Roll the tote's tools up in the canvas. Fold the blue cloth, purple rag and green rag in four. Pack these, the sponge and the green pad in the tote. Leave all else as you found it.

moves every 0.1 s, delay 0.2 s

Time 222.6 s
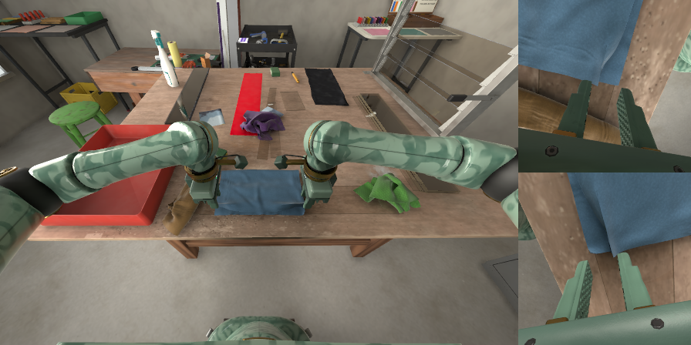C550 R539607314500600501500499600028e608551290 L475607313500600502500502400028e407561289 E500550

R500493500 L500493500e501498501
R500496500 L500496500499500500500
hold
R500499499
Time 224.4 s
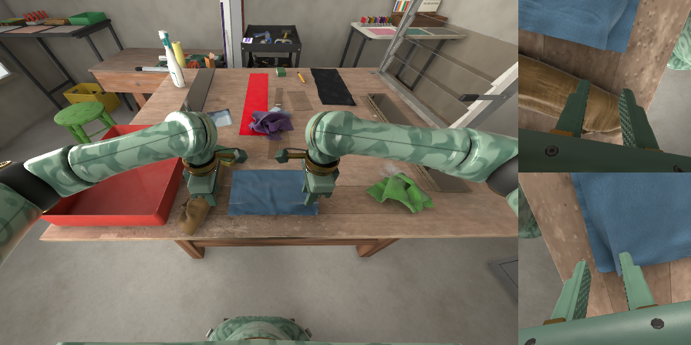C550 R539603314500600500500500600031e608548291 L475604313500600500500500400031e407559290 E500550

hold
hold
hold
R501499504500496500500 L505499499500496500500
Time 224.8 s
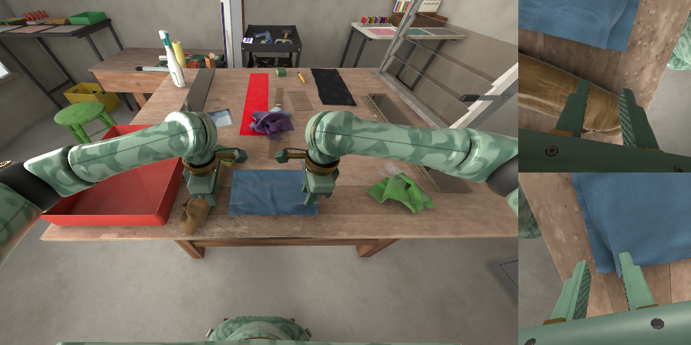C550 R539603314500600500500500600031e608548291 L475604313500600500500500400031e407559290 E500550

R503498509500492500500 L510498499500492500500
R505497515500487500500 L516496499500487500500
R506496519500484500500 L520496498500484500500
R506495522500482500500 L522495498500482500500
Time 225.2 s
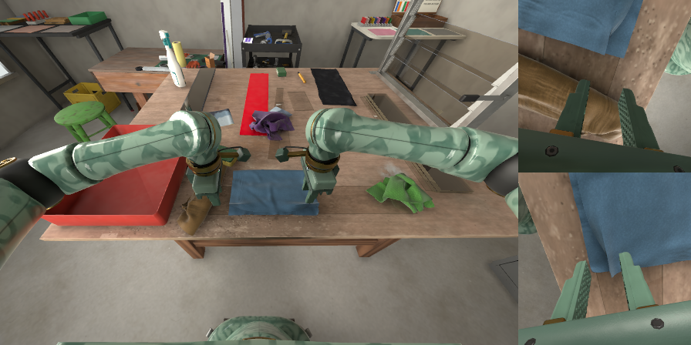C550 R540603317500600500492500600031e607549291 L477604313500600500508500400031e409559291 E500550

R506495522500482500500 L522495498500482500500
R506495522501482501500 L522495498500482499500
R506496521501482501500 L523496497500482499500
R506496521501481500500 L523496498500482500500
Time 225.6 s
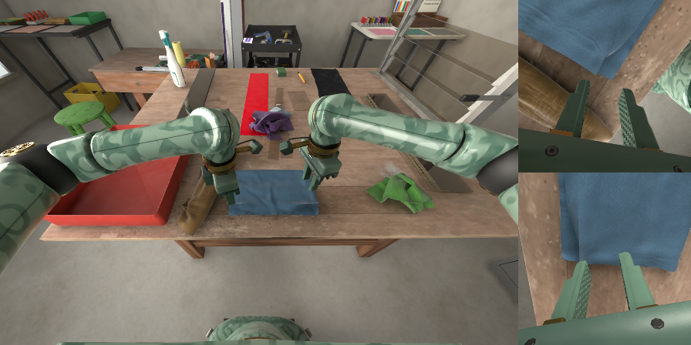C550 R543601326500600499467501594031e606549291 L486602313499600500533500406031e416555296 E500550

R505496521500481500500 L523495498500482500500e521494508
R505496520500482500500 L522496498500482499500
R504497518501482500500 L523497499500482499500
R504498516501482500500 L526497500500482500500
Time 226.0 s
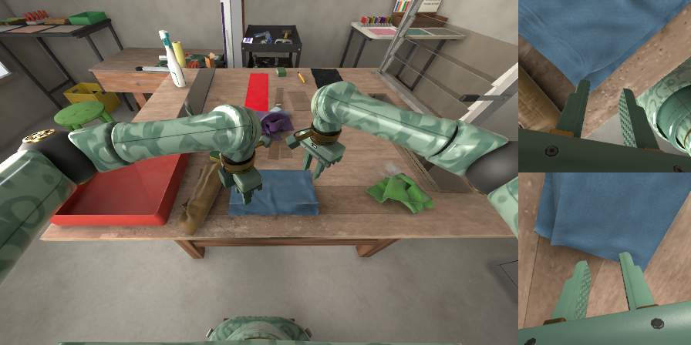C550 R545600335500600499443501582031e604551292 L496600312500600500557500418031e424551299 E500550

R503499513501482500500 L530497500500482500500
R502499510501482500500 L533499501500482499500
R501500509501482500500 L535500502500482499500
R500500507500482500500 L535501503500482500500
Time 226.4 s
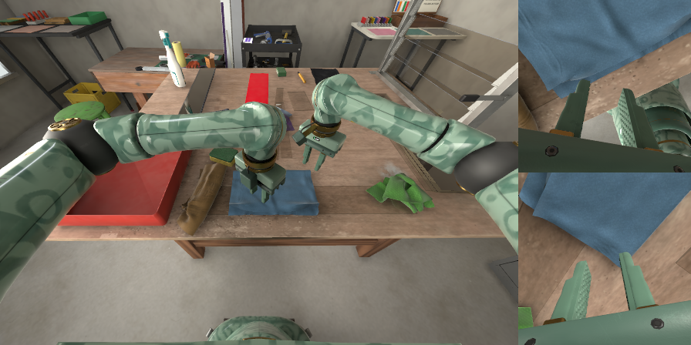C550 R547599341500600500424500564031e601552294 L507600312499600500576500435031e434548302 E500550

R500501507500481500500 L536501503501481500500e536498500
R500501506501481500500 L537501503501481499500
R500502505501482500500 L537501503500482499500
R500502504500482500500 L536501504500482499500
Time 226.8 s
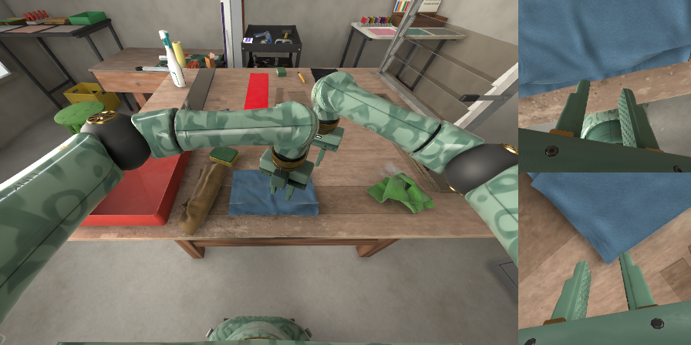C550 R547600344500600499409500542031e598554294 L522600314499600500591501458031e449545303 E500550

R500503504500482500500 L536502503501482499500
R499503503500482500500 L533503503501482499500
R499505503501483500500 L530506502500483499500
R499514503501487500500 L525516502500487499500
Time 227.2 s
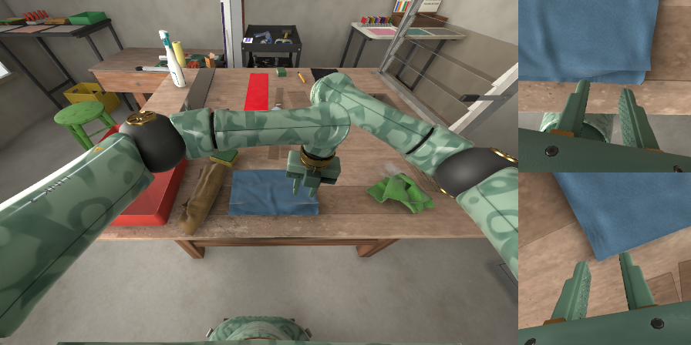C550 R547601346500600500401500516031e596556295 L537601315500600500599500484031e465544301 E500550

R499524503500492500500 L519525502501492500500
R500527502 L511527501
R500523501 L504523500
R499513500 L500514500
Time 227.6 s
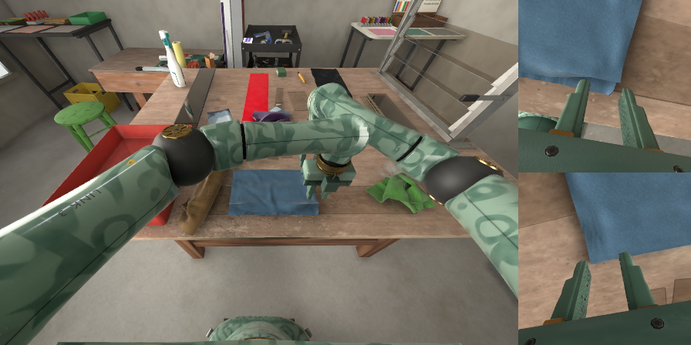C550 R546608348500600499400500500031e594561294 L546609317499600500600501500031e477547296 E500550

L499505500500500499500
R500499499
hold
R500500499 L500500499
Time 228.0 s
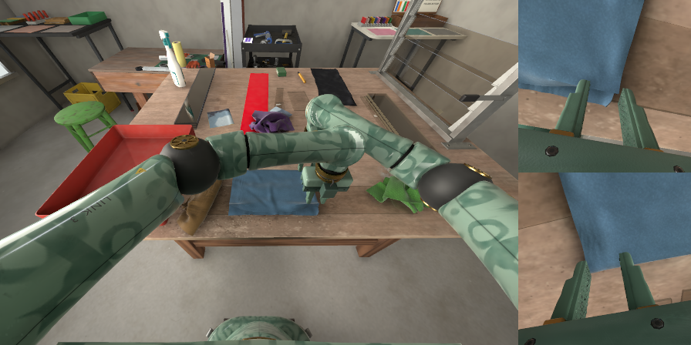C550 R546613348500600500400500500031e593564293 L547614317500600500600500501031e478551295 E500550

R500502500 L500501499
R501504501 L499504500
R501507501 L498507501
R502509502 L497509501
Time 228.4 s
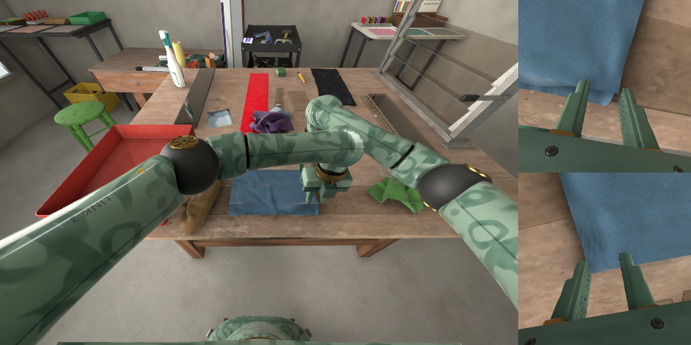C550 R547614348500600500400500500031e593564293 L547614317500600500600500500031e478551295 E500550

R502510502501500501500 L497509501
R502510502 L498509502500500500497
R502508501 L498507501500500500496
R501506501 L499505500
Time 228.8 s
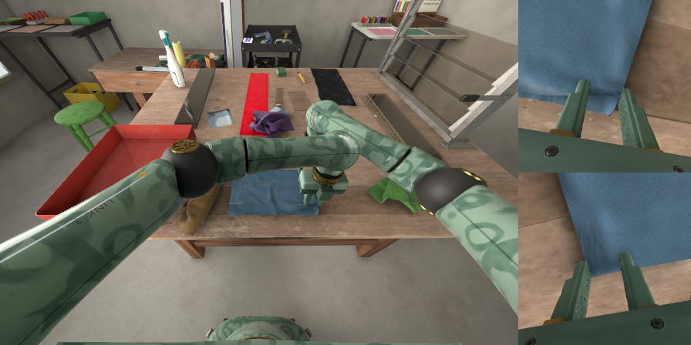C550 R547618349500600500400500500031e593566293 L546618317500600500600500500030e478553295 E500550

R501503501500499500497 L499503500500500500503
hold
R500499500500500500500
hold
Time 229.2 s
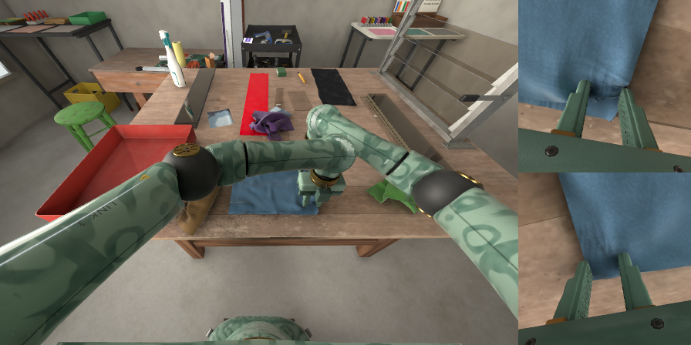C550 R548620350499600500400499499028e592568292 L545620318500600500600500500030e478554295 E500550

hold
hold
R500500499500500500503
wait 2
R500500499500500500497
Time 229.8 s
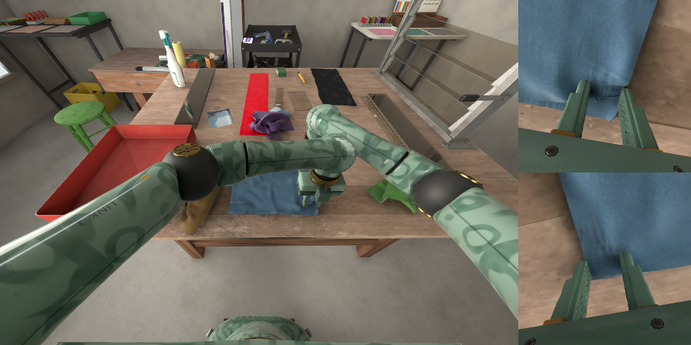C550 R548620350499600500400499500031e592568292 L545620318500600500600500500030e478554294 E500550

hold
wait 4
R500500500 L500501500
R500502500500500500503 L500502500
R500503499
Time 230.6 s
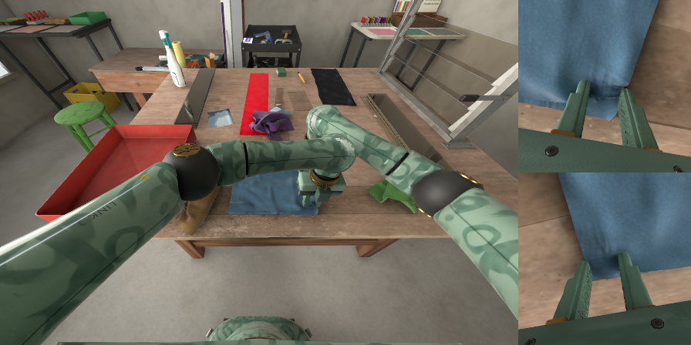C550 R548620350499600500400499500028e592568292 L545620318500600500600500500030e478554294 E500550

R500503499
R500503500500500500497 L499502499
L500503499
L500503500
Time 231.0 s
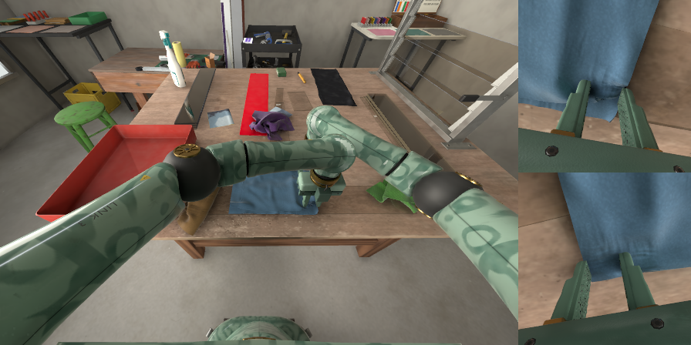C550 R548621350499600500400499500029e592568292 L545620318500600500600500500030e478555295 E500550

hold
hold
hold
R499503499500500500494 L499502500500500500490
R497503499 L498503500500500500490
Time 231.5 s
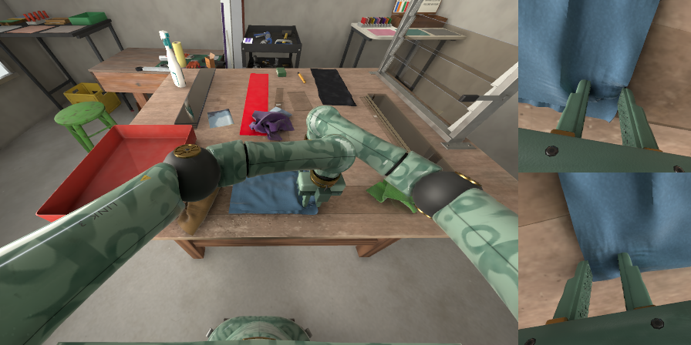C550 R548621350500600500400500500028e592568292 L545620318500600500600500500030e478555295 E500550

R496503499500500500490 L496503500500500500490
R495503499500500500494 L496503500500500500497
R495503500500500501497 L495503500500500500490
R495503500 L496503500
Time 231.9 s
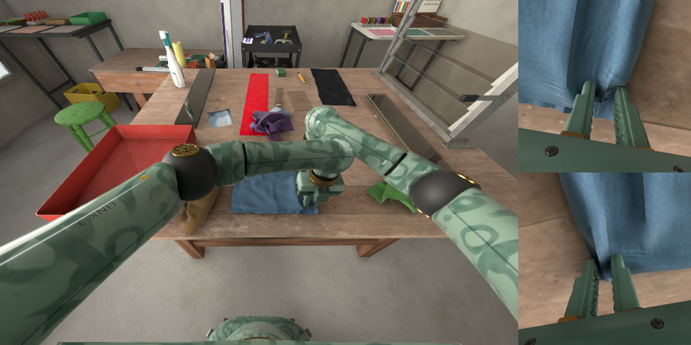C550 R547621350500600501400500500014e592568292 L544620318500600500600500500018e477555295 E500550

R496503499499500500494 L496503500500500500497
R496503499 L496503500
R496503500 L496503500
R496503500 L496503500
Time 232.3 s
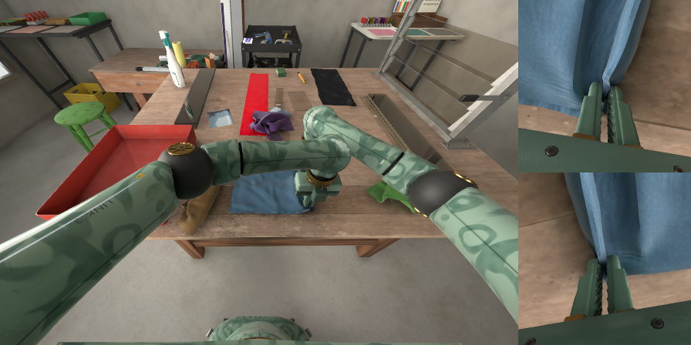C550 R546621350500600500400500500007e591568293 L543620318500600500600500500008e475555296 E500550

hold
hold
hold
R499503499500500501500
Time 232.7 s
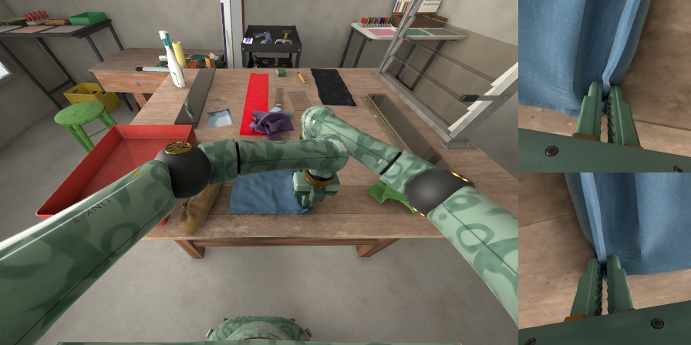C550 R545621350500600500400500500007e590568293 L542620318500600500600500500008e474555296 E500550

hold
hold
R498499499 L498499499
R497494499 L497495499
R495487500 L495489500
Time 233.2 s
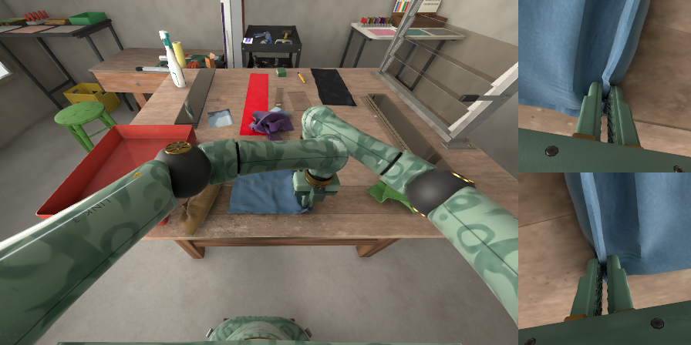C550 R545621350500600500400500499007e590568293 L542620318500600500600500500008e474555296 E500550

R493481500 L494483500500501500495
R491479499 L491482499
R490481499500500499500 L490483499
R488482500 L488484500
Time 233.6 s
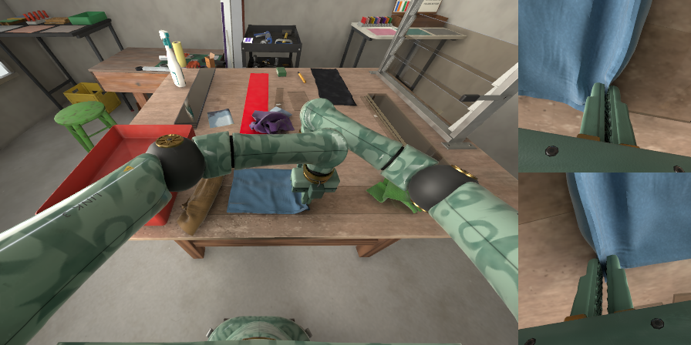C550 R542615350499600500400499499007e590566294 L540615318500600500600500500003e471552298 E500550

R486484500 L486484500
R485485500 L484485500
R484486499 L484485500
R483486499 L484486499
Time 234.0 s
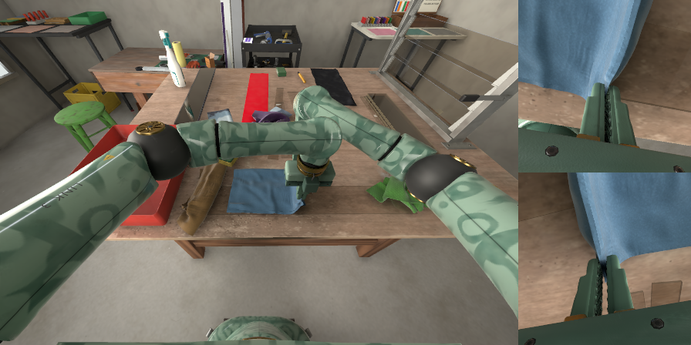C550 R537608350500600500400500500007e587562296 L535609318500600500600500499003e466548300 E500550

R482487499 L483488499
R481489500 L481490500
R480491500 L480491500
R480493499 L479493500
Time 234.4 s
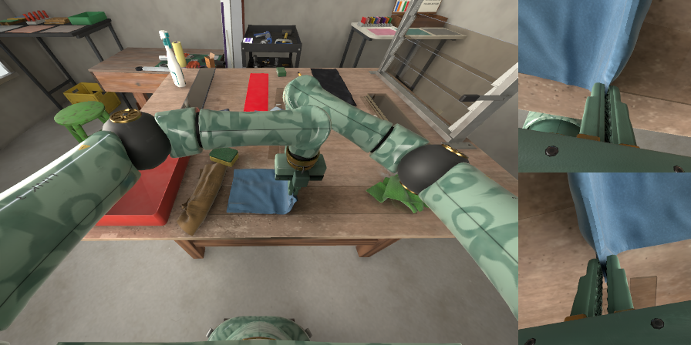C550 R530603350500600500400500500007e582558299 L528603318500600500600500500003e458544302 E500550

R479494499 L479495499
R479496499 L479496499
R479497500 L479497499
R479499500 L479499500
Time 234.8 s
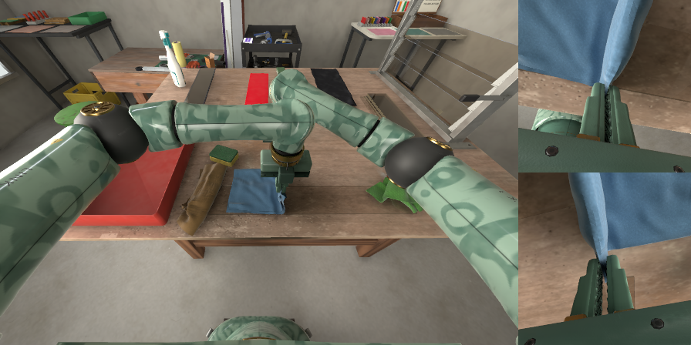C550 R521600349500600500400500500007e573555301 L518600318500600500600500500003e447542304 E500550

R479501500 L479501500
R479503499 L479504500
R479505499 L479506500
R480507499 L480507500
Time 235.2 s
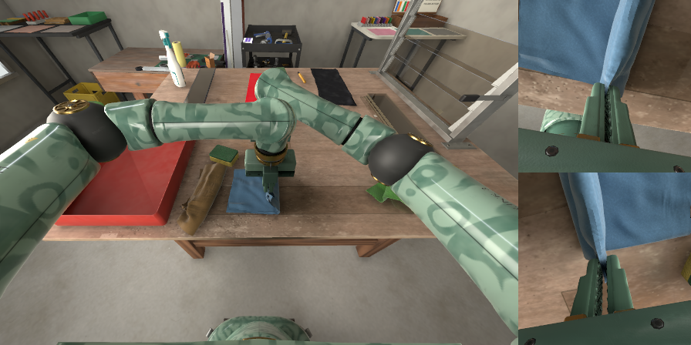C550 R512600350500600500400500500007e565554301 L509601318500600500600500500003e439541303 E500550

R480508499 L481508499
R481509499 L481509499e483510496
R481510499 L482510499
R482511500 L482511500
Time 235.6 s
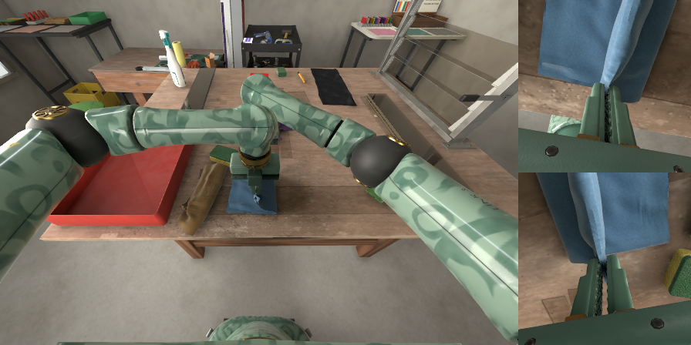C550 R504603349500600500400500500007e559555301 L502604318500600500600500500003e433543302 E500550

R483512500 L483513500
R484513500 L484514500
R485514499 L485514500
R488512499 L488511500
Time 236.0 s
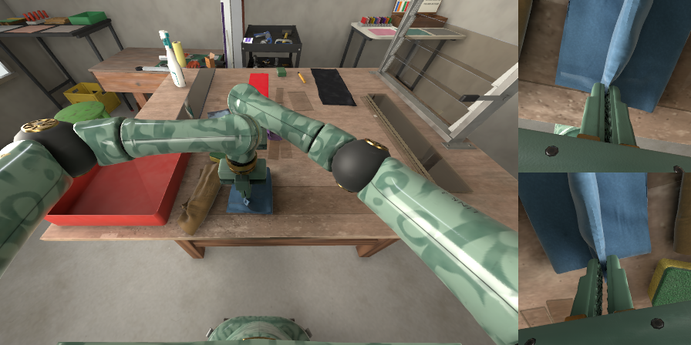C550 R497608350500600500400500500007e550556299 L495609318500600500600500500003e426547301 E500550

R492508499 L492508499
R496504500 L496504499
hold
hold
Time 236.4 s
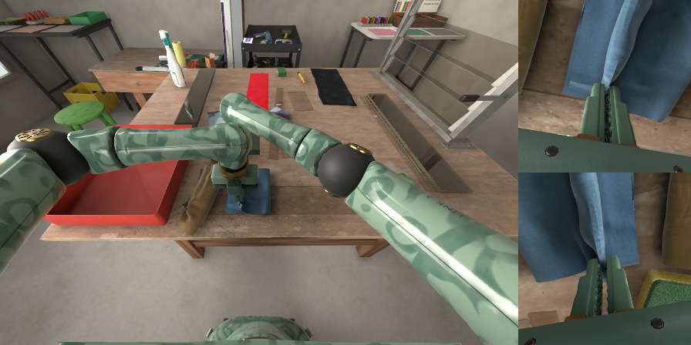C550 R493613349500600500400500499007e543556297 L490614318500600499600500500003e422550299 E500550

hold
R500499499
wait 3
R499501500500501500500 L499500500501500500500
R497502501 L497502500
R495504502500502500500 L494504501500501500500
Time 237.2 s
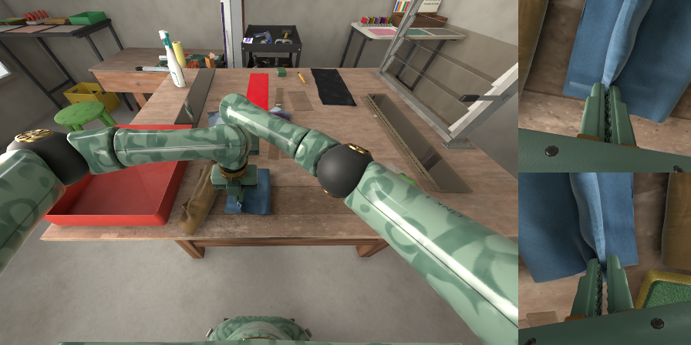C550 R493613350500600500400500500007e542556297 L490614318500600500600500500003e421551299 E500550

R494505503500503501500 L492505501500502500500
R494506504500503501500 L491506501500502500500
R494506504500502500500 L491506501501502501500
R495505502501502500500 L493504501501502501500
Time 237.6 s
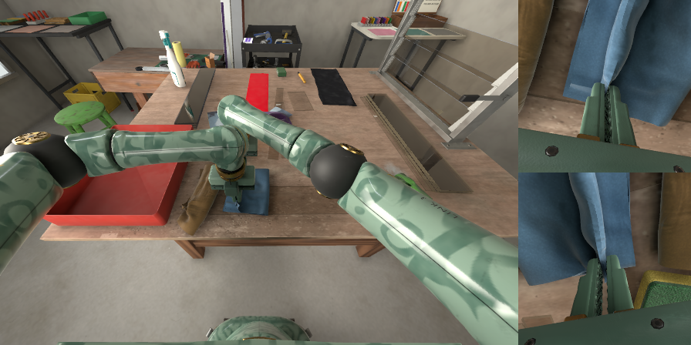C550 R491615350500600500400500502007e539556296 L488615318500600500600500498003e420552298 E500550

R496503502 L495503501
hold
R499500500 L499500500
hold
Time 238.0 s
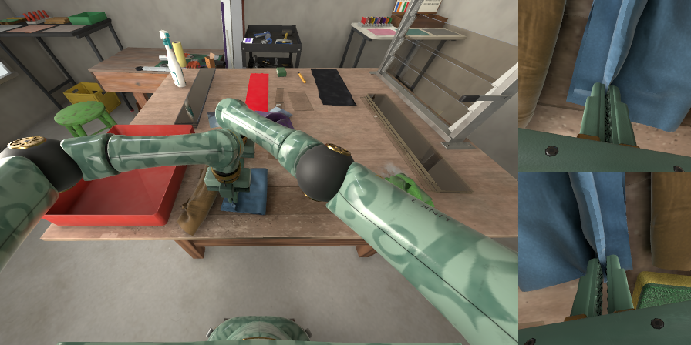C550 R489617352500600500400500505007e532553294 L485617319499600501600501496003e417553297 E500550

hold
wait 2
R500499500
hold
hold
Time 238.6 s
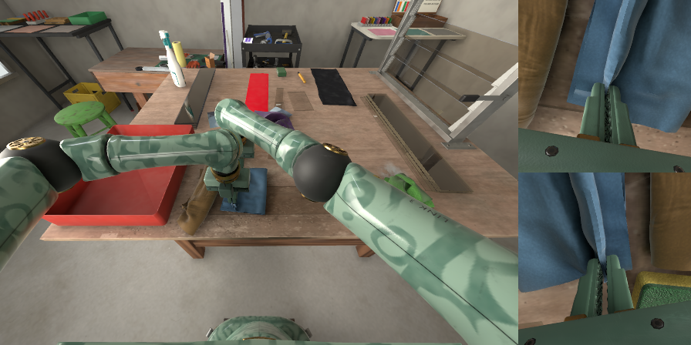C550 R489618352500600500400500505007e531553293 L485617319499600501600501496003e417553297 E500550

R500499500
hold
hold
L499500499500500500510
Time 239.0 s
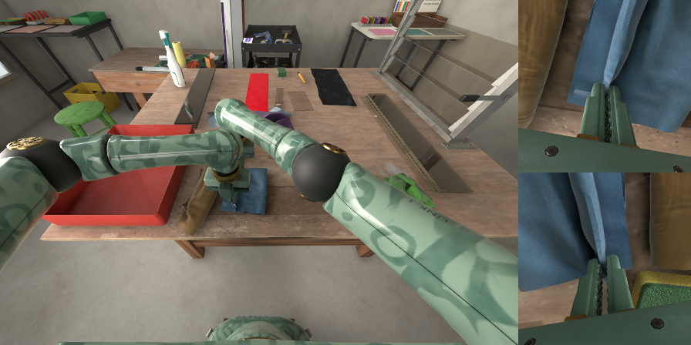C550 R489617352500600500400500505007e530553293 L485617319499600501600501496003e417553297 E500550

R499499500500500501504 L497500499499501499507
R496499499500500502519 L495500500499501499512
R493499499500500504500 L492500500
R491499499499500506500 L490500499500500500503
